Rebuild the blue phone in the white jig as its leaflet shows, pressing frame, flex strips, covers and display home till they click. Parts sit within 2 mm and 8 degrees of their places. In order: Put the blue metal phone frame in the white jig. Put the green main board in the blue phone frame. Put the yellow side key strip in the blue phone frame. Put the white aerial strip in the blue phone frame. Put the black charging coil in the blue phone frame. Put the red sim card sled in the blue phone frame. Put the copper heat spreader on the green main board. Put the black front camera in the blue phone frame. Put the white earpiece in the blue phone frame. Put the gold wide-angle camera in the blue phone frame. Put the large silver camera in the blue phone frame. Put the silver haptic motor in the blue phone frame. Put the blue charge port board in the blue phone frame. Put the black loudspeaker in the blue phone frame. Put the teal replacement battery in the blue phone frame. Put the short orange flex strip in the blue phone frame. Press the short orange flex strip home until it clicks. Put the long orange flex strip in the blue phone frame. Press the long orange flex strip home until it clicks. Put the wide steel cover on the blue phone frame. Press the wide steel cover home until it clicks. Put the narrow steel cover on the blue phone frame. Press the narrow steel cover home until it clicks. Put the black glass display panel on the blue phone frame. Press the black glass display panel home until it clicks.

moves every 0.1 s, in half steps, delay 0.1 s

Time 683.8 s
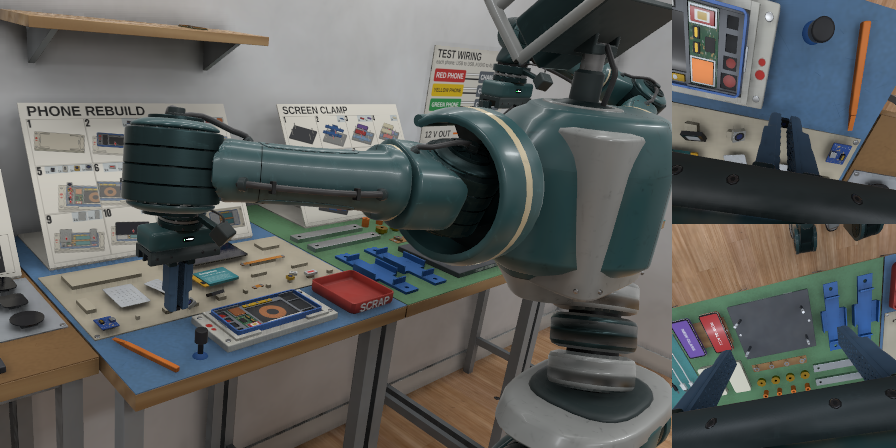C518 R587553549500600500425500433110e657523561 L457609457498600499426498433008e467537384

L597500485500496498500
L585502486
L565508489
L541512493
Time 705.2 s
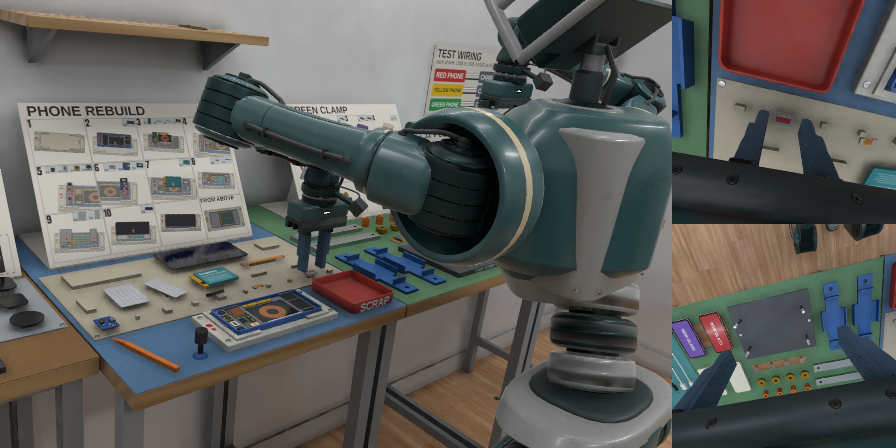C518 R587553549500600500426500433110e657523561 L501612517498600499425498434033e469534454

hold
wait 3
L498500498
hold
hold
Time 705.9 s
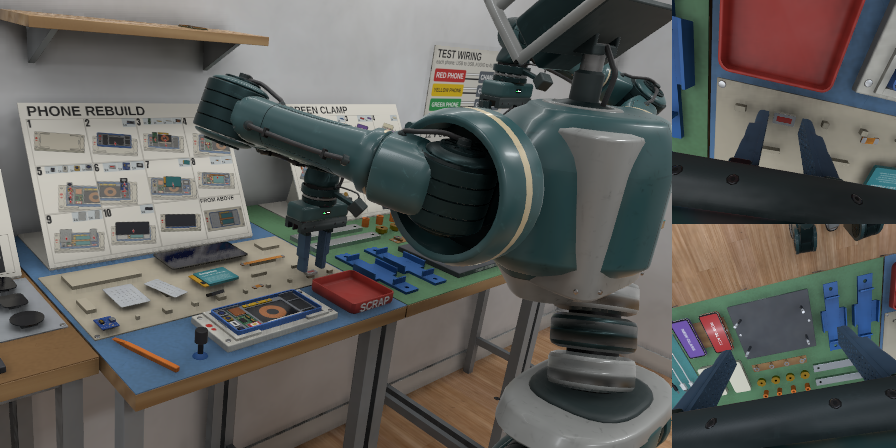C518 R587553549500600500425500433110e657523561 L501612517498600499425498434033e469534454

hold
L500508502
L500514502
L502512500
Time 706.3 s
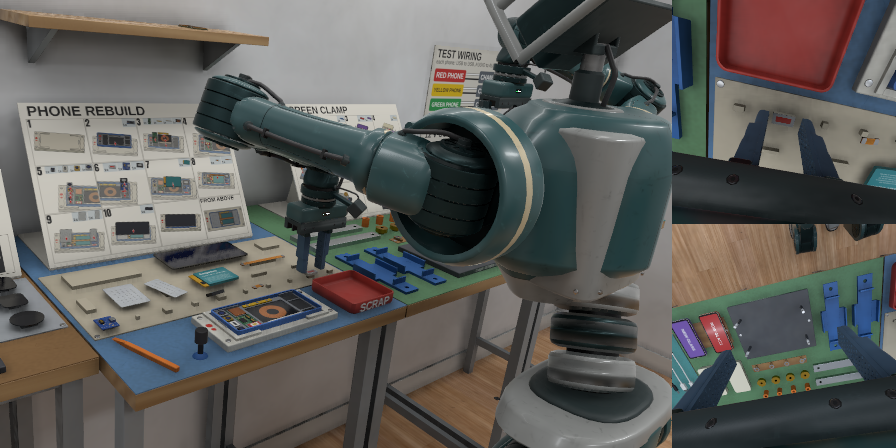C518 R587553549500600500425500433110e657523561 L501613517498600499425498434033e469534454

hold
hold
hold
L500500500500500498488
hold
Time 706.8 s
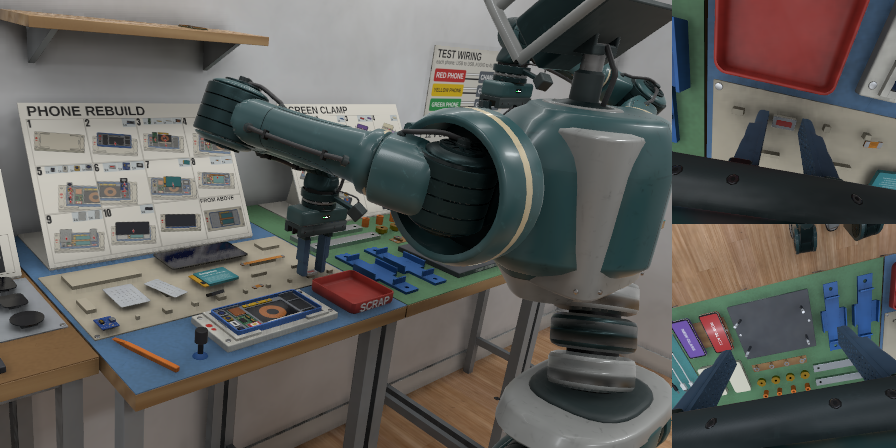C518 R587553549500600500425500433110e657523561 L501614517498600499425498434033e469535454

hold
hold
L500498500
L498490500500500500497
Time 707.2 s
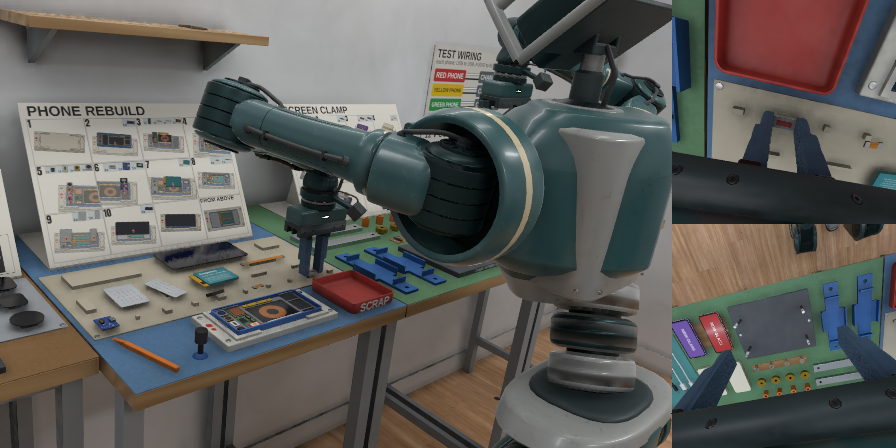C518 R587553549500600500425500433110e657523561 L501614517499600499425499434023e469535454

L498482498
L499476484
L501476464
L501484434e480476448
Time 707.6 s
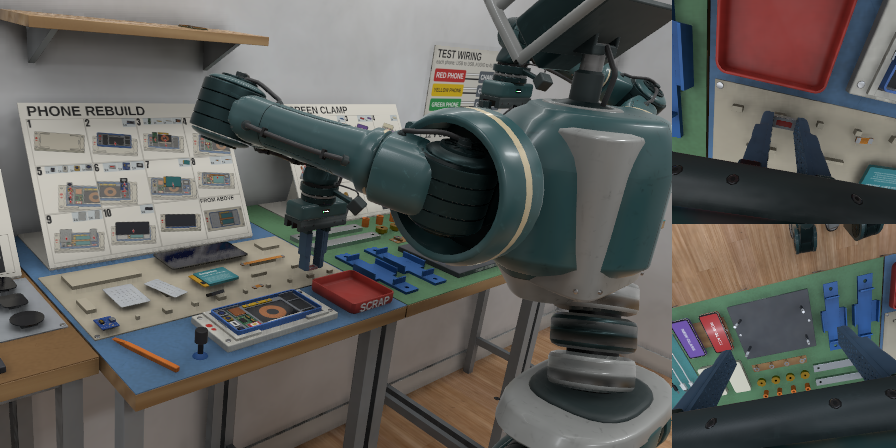C518 R587553550500600500425500433110e657523561 L501609514499600499425499434023e468532451

L502494412
L503500400
L503500398498500502500
L501500398
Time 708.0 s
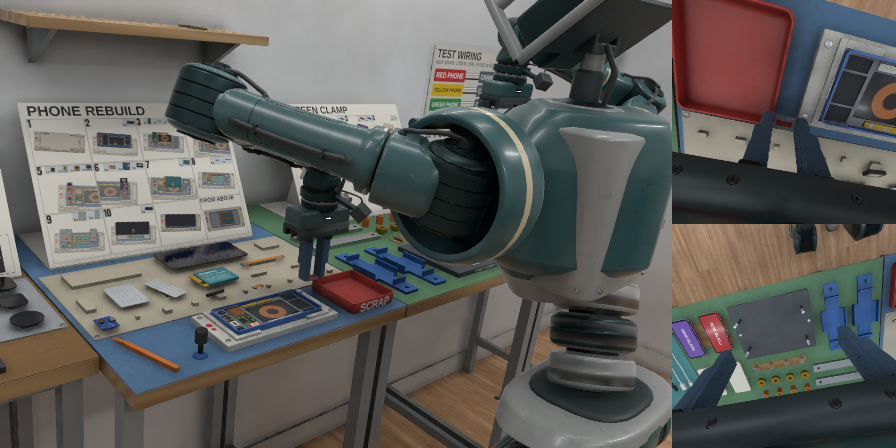C518 R587553549500600500425500433110e657523561 L501609494498600499425498434023e463529435

L501500404
L502506420
L502510444
L500512470
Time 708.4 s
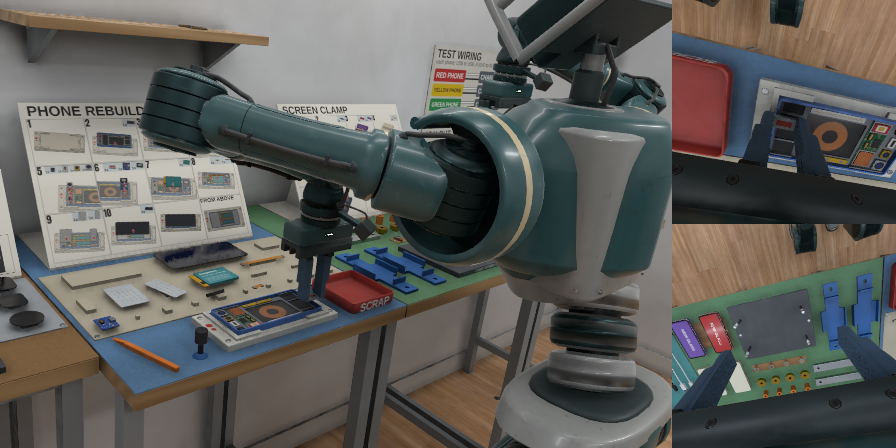C518 R587553549500600500425500433110e657523561 L502610477498600499425498434023e460531421

L499510490
hold
hold
hold
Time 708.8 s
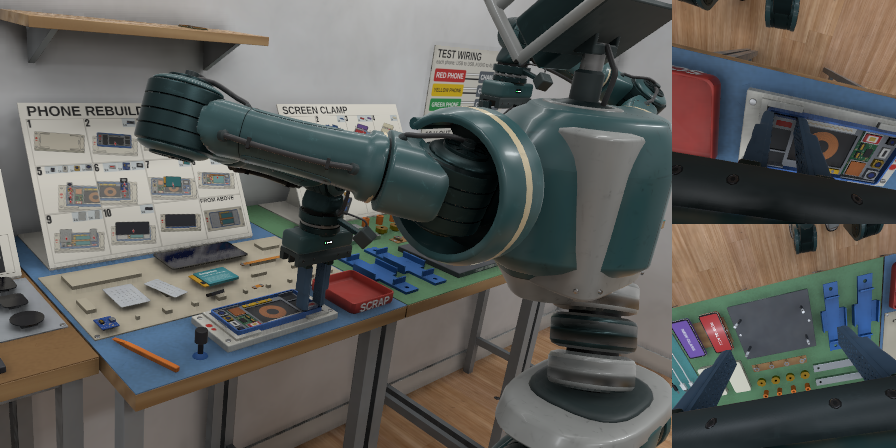C518 R587553549500600500425500433110e657523561 L501611476498600498425497434023e460531420

L502502502
hold
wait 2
L500500500500500500504
hold
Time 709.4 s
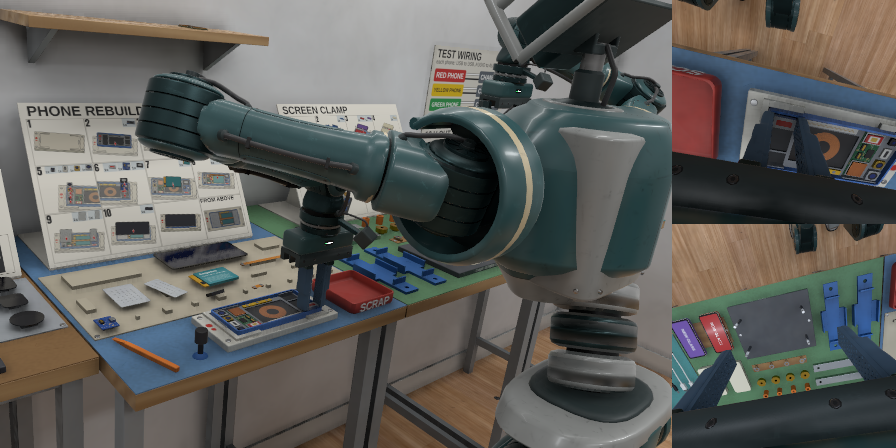C518 R587553549500600500425500433110e657523561 L502611476498600498425497434023e460532420

hold
hold
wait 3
L500490500
L496482500500498500492
